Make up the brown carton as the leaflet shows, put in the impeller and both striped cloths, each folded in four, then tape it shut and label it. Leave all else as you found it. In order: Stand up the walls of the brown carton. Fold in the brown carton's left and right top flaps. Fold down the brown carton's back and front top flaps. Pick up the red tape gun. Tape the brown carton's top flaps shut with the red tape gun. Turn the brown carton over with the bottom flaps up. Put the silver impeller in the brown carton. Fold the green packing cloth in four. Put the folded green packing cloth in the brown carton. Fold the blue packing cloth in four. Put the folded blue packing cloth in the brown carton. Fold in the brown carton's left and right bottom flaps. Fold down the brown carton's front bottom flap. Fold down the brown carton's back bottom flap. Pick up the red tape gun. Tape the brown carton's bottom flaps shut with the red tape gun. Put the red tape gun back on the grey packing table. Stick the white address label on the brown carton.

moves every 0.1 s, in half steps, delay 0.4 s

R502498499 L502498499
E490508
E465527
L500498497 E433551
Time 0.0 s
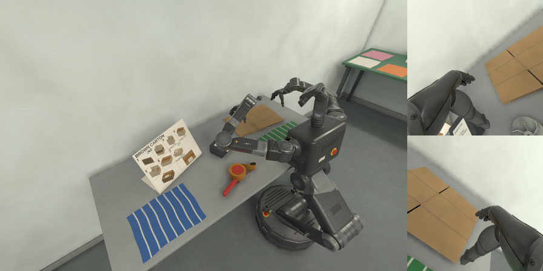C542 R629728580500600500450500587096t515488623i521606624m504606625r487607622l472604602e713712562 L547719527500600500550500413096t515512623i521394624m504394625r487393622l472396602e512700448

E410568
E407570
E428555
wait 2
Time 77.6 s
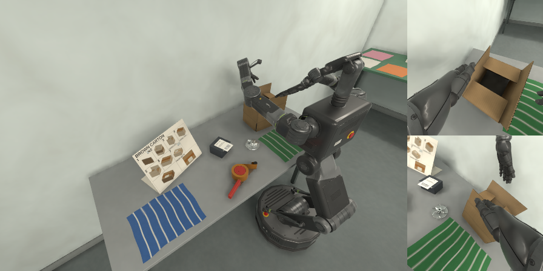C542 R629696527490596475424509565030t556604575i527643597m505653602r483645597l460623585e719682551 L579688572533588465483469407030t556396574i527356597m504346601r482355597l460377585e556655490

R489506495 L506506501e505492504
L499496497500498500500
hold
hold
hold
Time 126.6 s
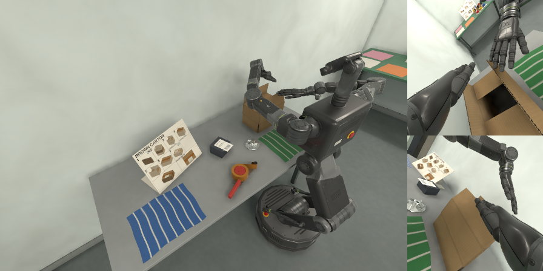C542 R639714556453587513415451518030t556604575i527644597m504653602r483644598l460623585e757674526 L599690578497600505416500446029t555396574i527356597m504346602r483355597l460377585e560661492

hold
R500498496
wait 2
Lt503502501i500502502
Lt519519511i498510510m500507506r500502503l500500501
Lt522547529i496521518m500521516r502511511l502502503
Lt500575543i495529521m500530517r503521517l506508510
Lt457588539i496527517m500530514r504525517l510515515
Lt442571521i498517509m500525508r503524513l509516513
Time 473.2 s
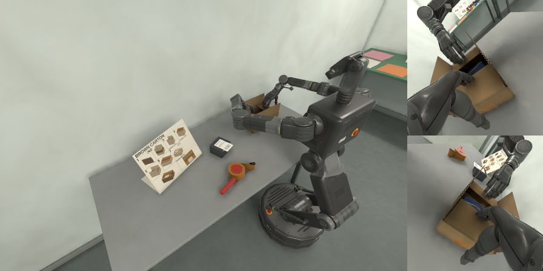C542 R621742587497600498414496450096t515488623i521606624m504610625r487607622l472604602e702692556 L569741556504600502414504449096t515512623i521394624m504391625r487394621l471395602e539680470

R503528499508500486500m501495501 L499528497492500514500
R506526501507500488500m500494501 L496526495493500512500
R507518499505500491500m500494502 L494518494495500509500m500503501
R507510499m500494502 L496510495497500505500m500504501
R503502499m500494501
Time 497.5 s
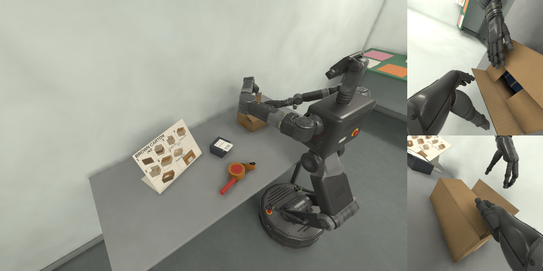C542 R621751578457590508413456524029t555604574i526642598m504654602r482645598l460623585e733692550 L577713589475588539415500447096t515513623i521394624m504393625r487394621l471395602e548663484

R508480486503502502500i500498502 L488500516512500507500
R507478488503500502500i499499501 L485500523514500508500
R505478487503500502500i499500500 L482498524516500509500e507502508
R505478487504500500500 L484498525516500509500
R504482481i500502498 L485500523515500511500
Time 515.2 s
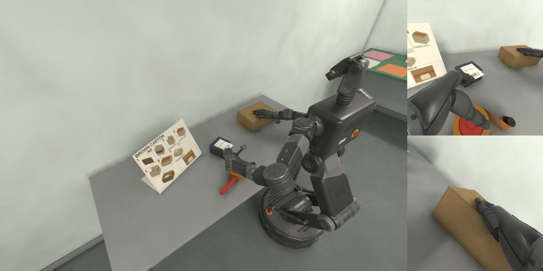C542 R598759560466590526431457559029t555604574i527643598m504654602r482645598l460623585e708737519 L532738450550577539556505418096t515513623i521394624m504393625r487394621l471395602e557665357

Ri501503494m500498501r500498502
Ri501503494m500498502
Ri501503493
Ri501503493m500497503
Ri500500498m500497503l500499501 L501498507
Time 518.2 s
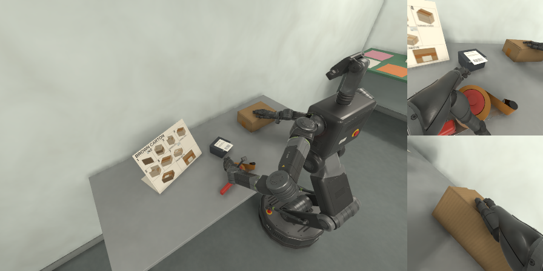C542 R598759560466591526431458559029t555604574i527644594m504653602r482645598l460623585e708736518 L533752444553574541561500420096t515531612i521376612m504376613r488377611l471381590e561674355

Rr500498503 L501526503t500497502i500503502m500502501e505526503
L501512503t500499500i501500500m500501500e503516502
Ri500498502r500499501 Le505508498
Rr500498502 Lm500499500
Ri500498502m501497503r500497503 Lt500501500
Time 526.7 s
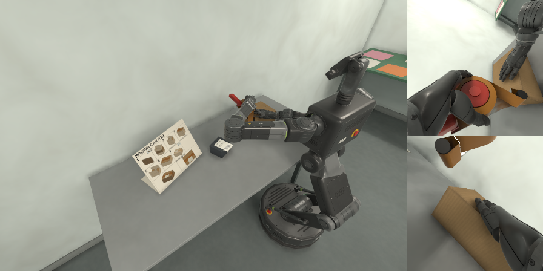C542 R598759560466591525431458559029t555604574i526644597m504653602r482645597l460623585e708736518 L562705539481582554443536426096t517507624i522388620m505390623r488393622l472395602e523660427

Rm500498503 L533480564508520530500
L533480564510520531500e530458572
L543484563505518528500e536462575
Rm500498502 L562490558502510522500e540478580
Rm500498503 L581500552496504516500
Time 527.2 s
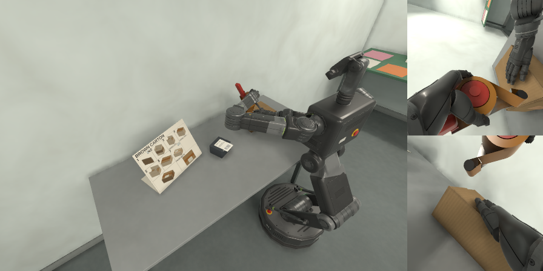C542 R598759560466591525431458559029t555604574i527643597m504653602r483645597l460623585e708736518 L569701555473573563424525439096t517507624i522388620m505390623r488393622l472395602e526655444

Ri499497504m500498502l500501499 L589504550495500513500
Rm500498502 L589504550493500512500
Rm500499501 L587504549494500510500
Rm500498503l500500499 L587502549494500510500
Ri499497503m500497503r499499502 L588504547493500512500
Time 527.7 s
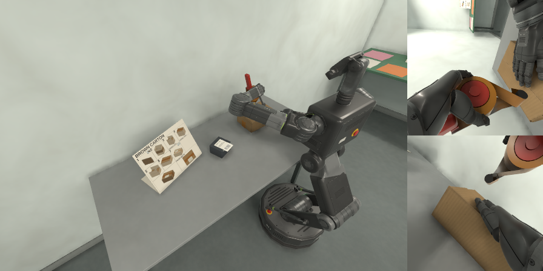C542 R598759560466591526431458559029t555604574i527643596m505654602r483645597l460623585e708737518 L581699570467565568414510449096t517507624i522388620m505390623r488393622l472395602e535648463

Rm500499501 L588504547493500512500t495480500m501511501r500508502e587484570
Ri499497503m500498502l500500499 L587504549495500513500e595488567
Rm500497503 L587502549496500511500e599490560
L588502547494500510500e598506555
Rm499497503l500501498 L584510547493500512500e590544553
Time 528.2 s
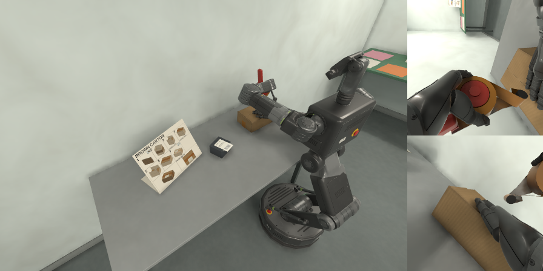C542 R598759560466591525431458558029t555604574i527644597m505654602r482645597l460623585e708736518 L602701582460566564414498449096t517507624i522388620m505390623r488393622l472395602e551646483

L582526546493502512500e584578550
Rl500501497 L577540543493502512500e590592544
Rl500502497 L575544542495502513500t494481501e599592533
Ri499498502r500499501 L562538533496500511500e595578523
Rl500502496 L537522516
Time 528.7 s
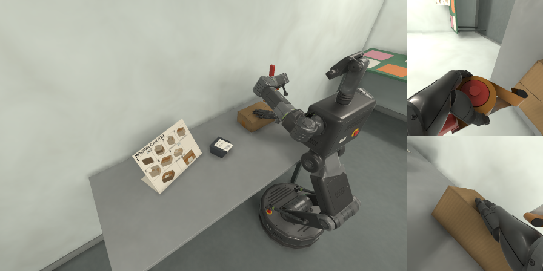C542 R598759560466591525431458558029t555604574i527643597m505653602r482645598l460622587e708736519 L623703595454565560415486449096t517505624i522387620m505389623r488392622l472395602e575647498

Rr500499500l500502495 L510504503501500503500
Rr499499499l499503495
Rr499498500 Li499529507
Ri499498503m499497504r500497502l500499501
Rr500501499l500498503
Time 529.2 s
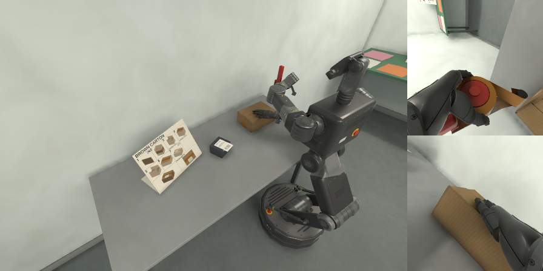C542 R598759560466591525431458558029t555604574i527643597m505654601r483646597l461622586e708737519 L639713604448564556417476450096t516506624i522387620m505389623r488392622l472395602e596666506

Rr500499502 L500498496i499528507m500512502
Ri499498503r500501499
Ri499498502m499497503r500501499 L498496495
Ri499499502r500501500
Ri499497503r500498503
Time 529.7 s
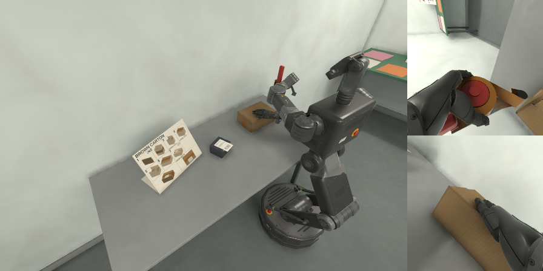C542 R598760560466591525431458558030t555604574i527644596m504654601r482645596l460624584e708736519 L639713604448564557416476451096t516506624i522387620m505389623r488392622l472395602e596666506

Ri499498502m499496505r500498503
Ri499498502 L499498497
R501506498m499495505 L499518497501500503500e506524501
R501508498m499497503r501499502 L500542496500500504500e510550499
Rm499496504 L500558496500502504500e511562497
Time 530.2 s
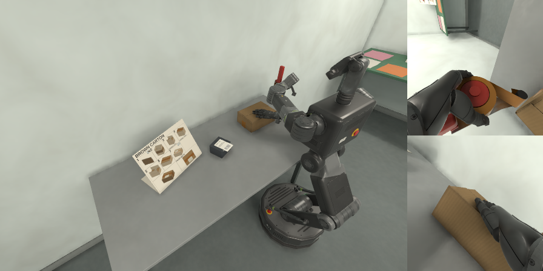C542 R598760560466591525431458558030t555604574i527644597m504654601r482646596l460623585e708737519 L639713604448564557416476451096t516506624i522387620m505390623r488392622l472395602e595666506

R501510498i500497503l500500501 L499560497500502504500
Rr501500500 L501562498499502506500
R501510498r500499501 L501558498499502506500
Rr500499501l501498502 L501538498
Ri499497504m498495505r500499500l501497503 L499514497
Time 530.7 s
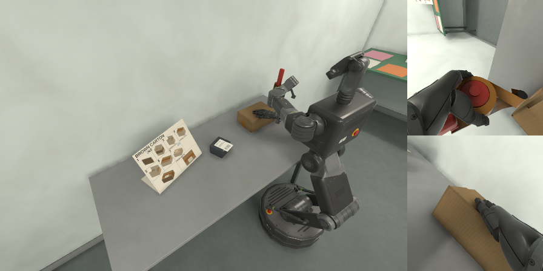C542 R598760560466591525431458558030t555604574i527644596m505654601r482646597l460623584e708736518 L639720604447563557417474451096t516506624i522387620m505390623r488392622l472395602e596673505

Rr500499501l500498502
Rm498495506r500497502l500500499
Ri499497503m498495506r500497503l500500499
Ri499498502
Ri499497502r500497503
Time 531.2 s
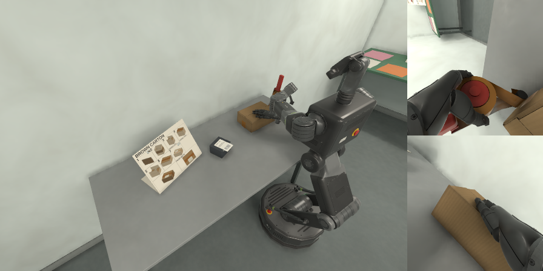C542 R598760560466590526431457558030t555604574i527644596m505654601r483646596l460623586e708736518 L639732604445562557417471452096t516506624i522387620m505390623r488392622l472395602e600680504

Ri499497503 L499494497
Rl500500501 L497494496
Ri499496504r500497503
Rm498494506r500498503
hold
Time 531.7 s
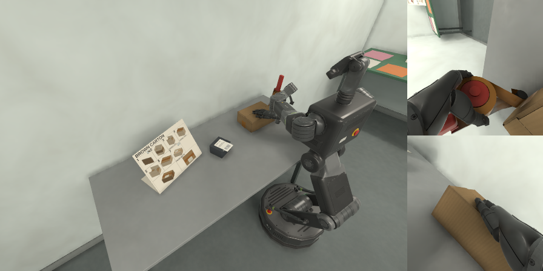C542 R598760560466590526431457558029t555604574i527644596m504654602r482645597l460623585e708736518 L639732604445562557417471452096t516506624i522387620m505390623r488392622l472395602e600680504

Ri500497503r500497504
Ri500498503r500498503 L499494497t496480501
L494494494
Ri500497504 L491496492
L487496490
Rm499495506r500498502 L489496491
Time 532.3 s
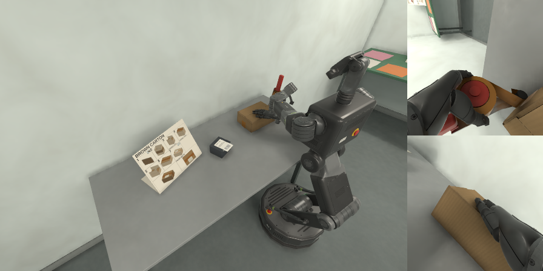C542 R598760560466590526431457558029t555604574i527643597m504653602r482645597l460623585e708736518 L639732604445562557417471452096t516506624i522387620m505390623r488392622l472395602e599680504

L488496493
L488498493
Ri499497504m498495505l500500499 L486498492
R502510497r500498503 L486498492
Ri499497503 L487498495
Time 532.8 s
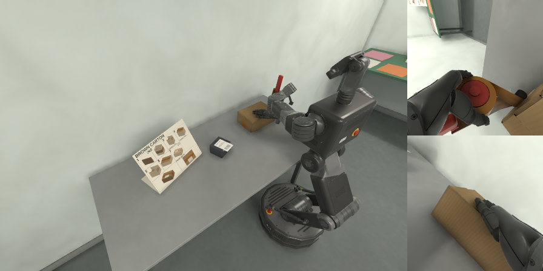C542 R598760560466590526431457558029t555604574i527643597m504653602r482645597l460623585e708736518 L637731602446562558417472453096t517506624i521387620m504389623r487392622l472395602e596680504

Rr499498502
Ri499498503r500495505l500500501
Ri499497504
Ri499496504r499498502 Lt493480501i500528507m502513502r502508502
Ri499497503r499498502 L491496495
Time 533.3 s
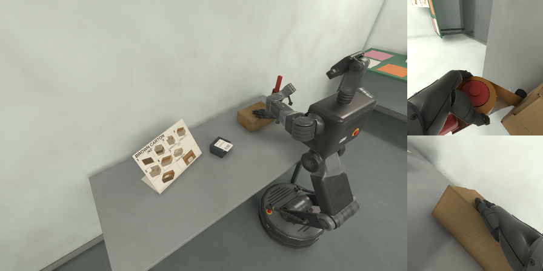C542 R598760560466590526431457558029t555604574i527644597m505654602r483646597l460623584e708736518 L637731602447562558416473453096t518506624i521386620m504389623r487392622l472395602e594680504

L491490495
Ri499497503 L490484497
L490480497
L491480495
Rm498494506 L490480494
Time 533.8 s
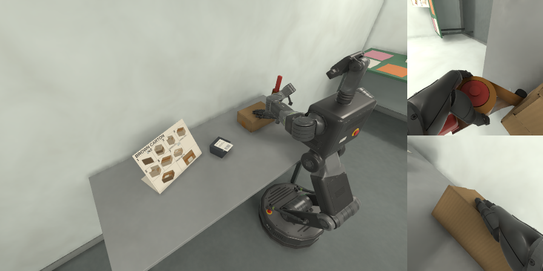C542 R598760560466590526431457558029t555604574i527644597m505654602r482645597l460623585e708736518 L637731602447562558416473453096t518506624i521386620m504389623r488392622l472395602e593680504

L489480496500498504500
Rr499497503 L487480495501498503500
L487480495
L489480496498498503500
L489480496498498503500t492480500i501528507
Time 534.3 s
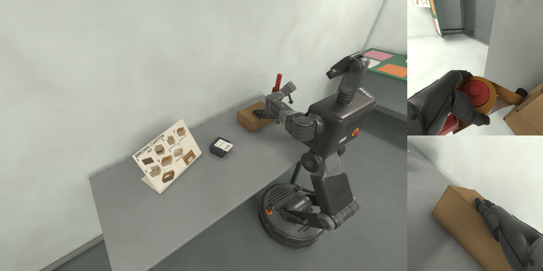C542 R598760560466590526431457558029t555604574i527643597m505653602r482645597l460623585e708736518 L636727602447562558416473453096t518506624i521386620m505389623r488393622l472395602e592678504

L490480494499498502500
L490482494
L490484494
L490486494498498503500
Rm498495506 L488484493501498503500
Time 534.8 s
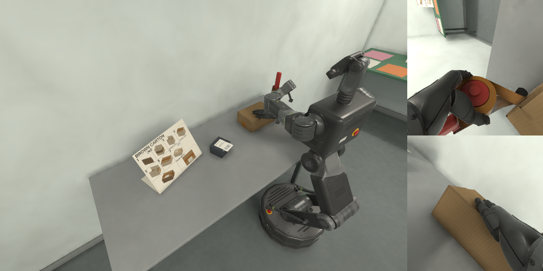C542 R598760560466590526431457558029t555604574i527643597m505653602r482645597l460623585e708736518 L636723602449562559416476452096t518505624i521386619m505389623r488392622l472395602e590677504

L485486494
L483486493501498503500
L483488493500498500500
Rr500497504 L482490492
L484492491501498498500
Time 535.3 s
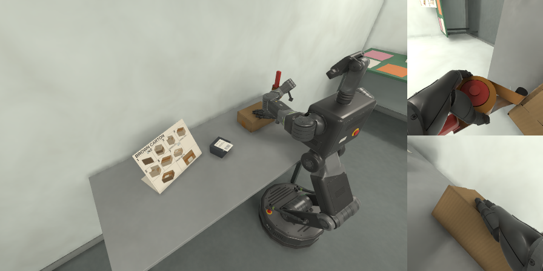C542 R598760560466590526430457558029t555604574i527643597m504654602r482645597l460623585e708736518 L635720601450562560415478452096t518505624i522385619m505389623r488392622l472395602e588676504

L483492490501498498500
Rr500497503 L483494490501498498500
Rr500498502 L484494491501498498500t495481500i499530507
Rm498495505r500498503 L486494492502500497500
Rr500497503 L487496490
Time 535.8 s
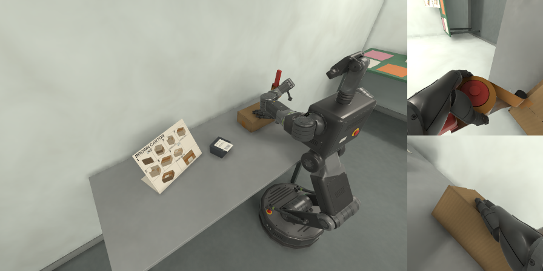C542 R598760560466590526431457558029t555604574i527643597m504653602r482645598l460623585e708736518 L633718600451562561415481451096t515504624i523386619m505388623r488391621l472395602e584675503

Ri499497504r500498502 L487496490502500497500t497481501i498527507r499510503
Rr500496504 L487496490502500497500
Rr500497503 L486496492502500497500t498481501i498529507
Ri500498503 L489496491502500497500i498530507
Ri500498502 L490496494
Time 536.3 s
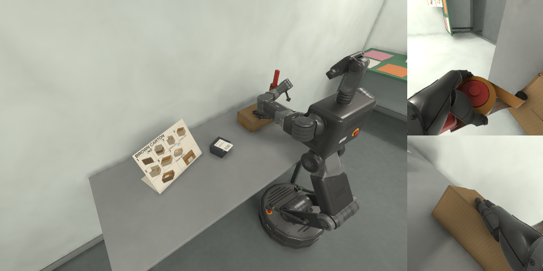C542 R598760560466590526431457558029t555604574i527643597m504653602r482645598l460623585e708736518 L629717598452563561415483451096t514505624i523386620m506388623r489391621l472395602e579676501

L494496494t499480501i498528506r500509502
Ri500497503 L497498496501500498500
L499498497
Lt499480501i498526506m500513501
hold
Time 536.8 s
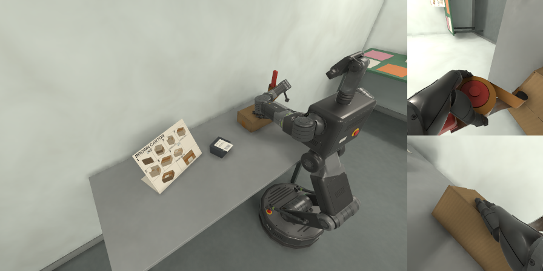C542 R598760560466590526431457558029t555604574i527644597m504653602r482645597l460623585e708736518 L627717597453563562415485450096t514506624i522387620m505389624r488392622l472395602e575676500

Rm498494506
hold
Ri499497503r500497504
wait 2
Rr500498503 L502502501504500497500t500480501i499527506
Rr500497503 L502504501
Rm498495506r500496504 L503506499502500497500
Ri500498502 L501508498
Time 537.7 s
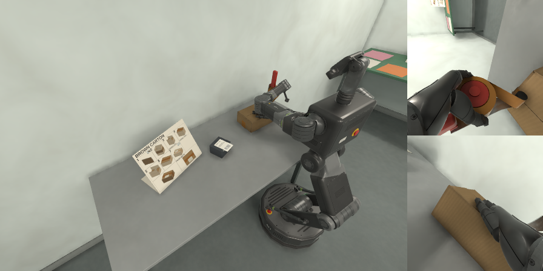C542 R598760560466590526431457558029t555604574i527643597m504653602r482645597l460623585e708736518 L627717596453563562414485450096t514506624i522387620m505390623r488392622l472395602e575676500

Rr500497503 L500508500502500497500
hold
Rm498495505 Lt504480501i498526506m499513501r499509502
hold
hold
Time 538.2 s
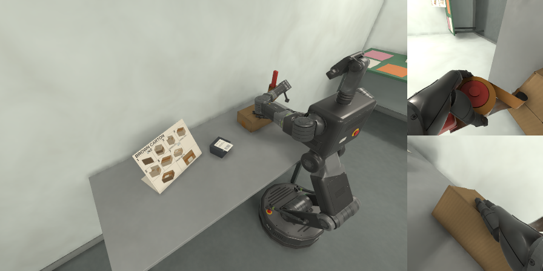C542 R598760560466590526431457558029t555604574i526643597m504654602r482645598l460623585e708736518 L627717597454563562414486450096t513506623i522388620m505389623r488392622l472395602e575677500

L495506497503500495500
L490504494
Rm498494506 L486504492504500493500t505480501i498526506
L483506493
Ri500498503 L483508490
L483508490502498497500
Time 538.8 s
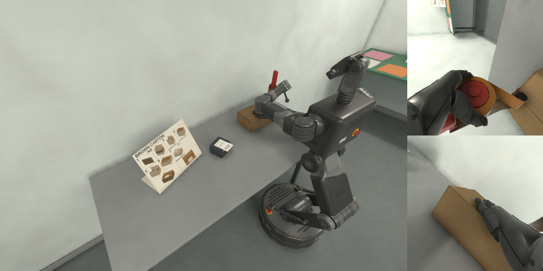C542 R598760560466591526431458558029t555604574i527643597m504654602r482645597l460623585e708736518 L627717597454563562414486450096t512506623i522387620m504389623r487392622l472395602e575677500

Rm499494506 L482508492503498495500
Ri500498502 L483508493
L482508492501500494500
Rm498494507 L481508489
L481508489503500495500
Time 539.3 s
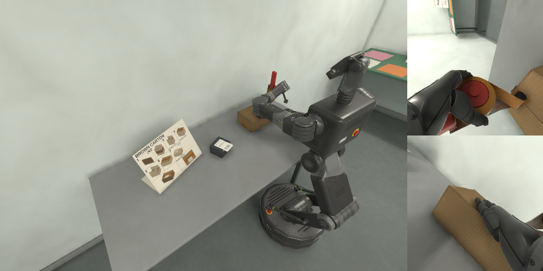C542 R598760560466591526431458558029t555604574i527644597m504653602r482645597l460623585e708736518 L625716595455563563414489450096t514506624i521387620m504389623r486392622l472395602e571678498

L480508491
Rr500496504 L480508491503500495500
L481508489
L481508489501498494500
L481508489
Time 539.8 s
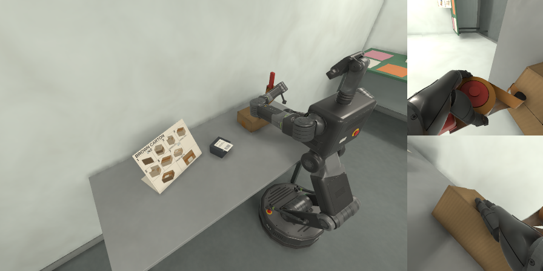C542 R598760560466590526431458558029t555604574i527643597m504654602r482645597l460623585e708736518 L622716593457563564414492450096t514506624i520387620m503389623r486392622l472395602e567679495

L478508490501498494500
L481508489
L481510489500500496500
L481510489502500497500
Lt501480501m501514502
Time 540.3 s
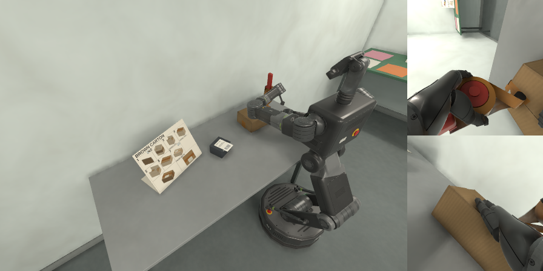C542 R598760560466590526431457558029t555604574i527643597m504653602r482645597l460623585e708736518 L618716591458563565414495450096t515506624i520387620m503389623r486392622l472395602e563680493

hold
hold
R501504498m499494506r500496504 L497510498
R498498499496504495500
R497494498495506497500r500496505
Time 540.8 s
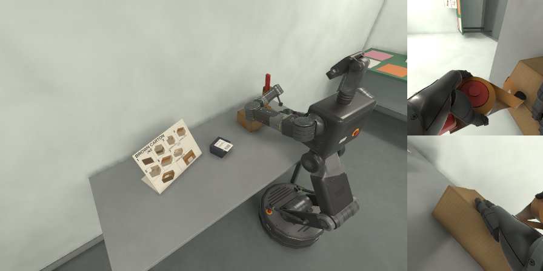C542 R598760560466590526431457558029t555604574i527643597m504653602r482645597l460623585e708736518 L615715589460563567414498450096t514506624i520387620m503389623r486392622l472395602e559681490

R497490498497506498500i500499501
R502490492i500501499m498496504r500498503
R508490486m498497502r500499501
R508490482m499499501r500502498
R509490480i500501499m500499501r500503496
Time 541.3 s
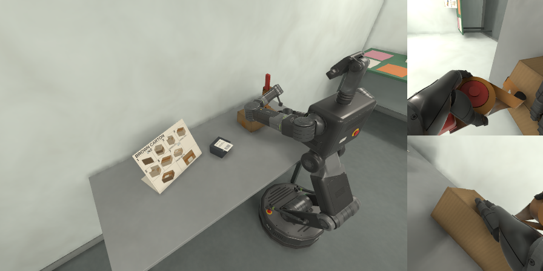C542 R597759560467591525432459560027t555604574i527642599m505651604r482643600l460623585e707736518 L615716589460563566414498450096t514506624i520387620m503389623r486392621l472395602e559681490

R512492470m501503498
R519496462m501504496r500502498
R520498456498500499500m501504496r500501499
R521500459
R516506468
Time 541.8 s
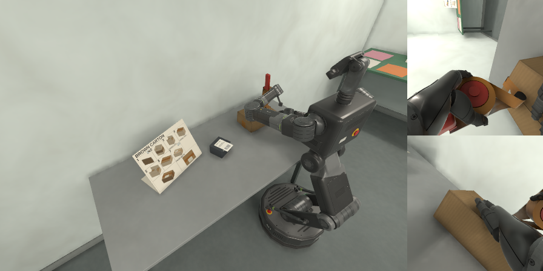C542 R599756556468591525432459561027t555604574i527643597m503649607r482643599l460623585e707737517 L615716589460563566414498450096t514506624i520387620m503389623r486392621l472395602e559681490

R509514480e514504492
R503518490
R501518498
R500516500
R500516500m501500500
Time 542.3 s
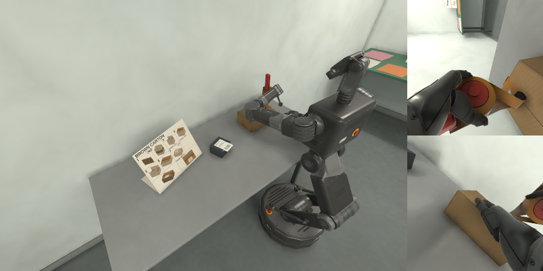C542 R604757547468592524432460561029t555604574i527644597m504653602r482645598l460623585e712739511 L615716589460563566414498450096t514506624i520387620m503389623r486392621l472395602e559681490

Ri500500499
hold
Ri500498502m500498502r500497503l500499501
Ri500499502m500497504r500497504
R498508499i500498502r500496504
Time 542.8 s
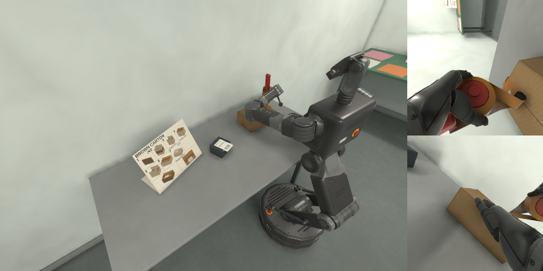C542 R604760547467591526432458561031t555604574i527645595m504656599r482647595l460624584e714740510 L615716589460563566414498450096t514506624i520387620m503389623r486392621l472395602e559681490

Ri500497503m500496504r500496505 L490508497499500497500
Ri499497504m500495505l500498502 L482508492501500494500
Rr500496505 L473508487502500492500
L470508483504500493500
Rr500495505 L470508483504498493500
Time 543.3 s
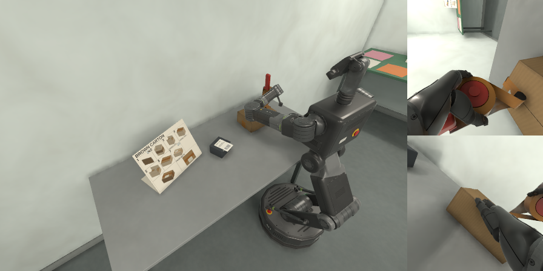C542 R604760547467591526432458561031t555604574i527645595m504656600r482646595l460624584e714740510 L615716589460563566414498450096t514506624i520387620m503389623r486392621l472395602e559681490

Ri500498502m501496505 L472508484502498492500
L472508484502500492500
L469508485501500494500
Ri500498503m501495505r500496505l500499502 L470508483503500495500
Rr500495505 L469508485504498493500
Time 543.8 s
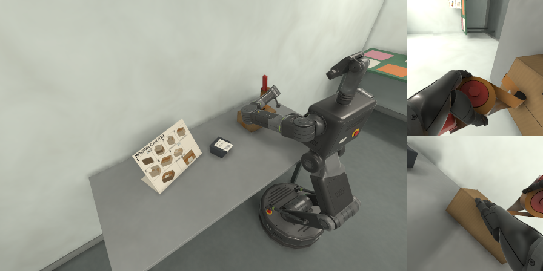C542 R604760547467591526433458560030t555604574i526644596m504654601r482645597l460623585e714740510 L610715586463563568414504450096t514506624i520387620m503389623r486392621l472395602e554683486

Ri500498502 L470508483502498492500
Ri500495505m501495505r500495505l500497502 L469510485502500492500
Ri500496504m501495506r500495506l500497503 L472510484501500494500
Ri501498502m501495506l500499501 L472510484503500495500
Rl500500499 L472510484501498494500
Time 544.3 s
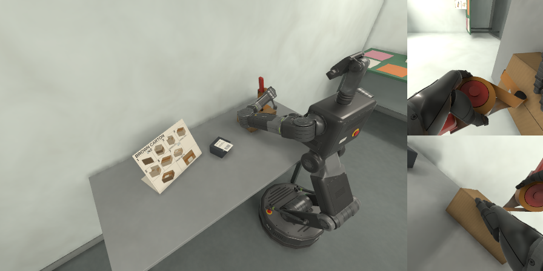C542 R604760547466590526433457560029t555604574i526644597m504654601r482645597l460623586e714740510 L604714582466563570414510450096t515506624i520387620m503389623r486392621l472395602e548685480

Ri501499501r501496505l500500499 L471510486501498494500
L471510486501500494500
Ri500498501m501495505r501496504l500501500 L474510485502500497500t499480501i501526507r501508502
Rr501495506l500501500 L474512485502500497500
Rr500495505 L474512485500500496500
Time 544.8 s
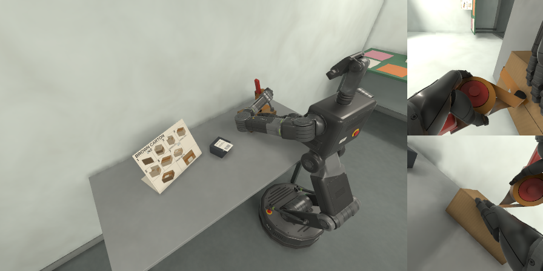C542 R604760547466590526433457560029t555604574i527643597m504653602r482645598l460622586e714740510 L598714579470562572415516450096t515506624i520387620m503389623r486392622l472395602e543687473

Ri500497503r500495505 L471510486501498494500i501529507
Ri500498502r500495504 L472510484501498494500
Rr500496503 L473512487502500497500
Ri500499502 L473512487502500497500
Rr500497502 L473512487500500496500
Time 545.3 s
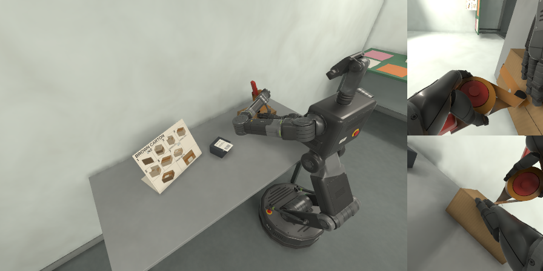C542 R604760547466590527433457560029t555604574i527643597m504653602r482645598l460623585e714740510 L593714576473562574415521451096t515506624i520386619m503389623r486392621l472395602e539688467

Rm501496505r501497502 L472512484500498496500
Rr501497502 L471512486500500496500
Ri500499501r501497501 L474512485502500497500
Rm501496504r500497500 L476512489502500497500
Ri500499501m501497504r500497500
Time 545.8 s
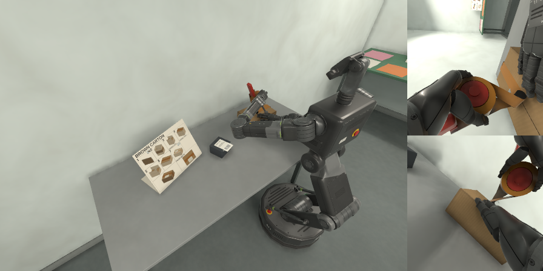C542 R604759547466590527433457560028t555604574i527643597m504653602r482644599l460623585e714740510 L587714572476561576416527452096t515505624i520386620m503389623r486392621l472395602e536689461

Ri500499502r500499500 L492512498497498501500
Rm501496504r500502498l500501499
Rr500498503 Lt497480501i501528507m502514502r502508502
Ri500499501m501495506r500497504l500499500 L496512500
Rm501496504r500501500l500499501 L489512496498500499500
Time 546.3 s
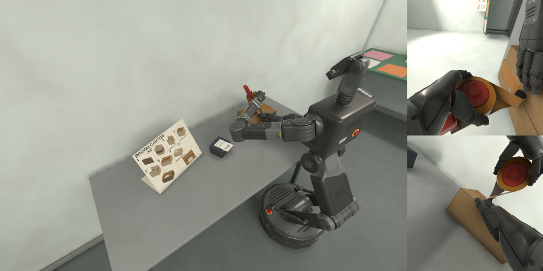C542 R604760547466590526433457561030t555604574i527644596m504655601r482644596l460623585e714740510 L583714570478560577417531453096t515505624i520386620m503389623r486392622l472395602e533689456

Rm501495505r500501500 L480512491499500497500
Ri500498502m501496504r500500501 L473512487500500496500
Rm501494505r500498503 L471512486
Rm501496503r500499502 L473512487502500497500
Rm501495504 L473512487502498497500
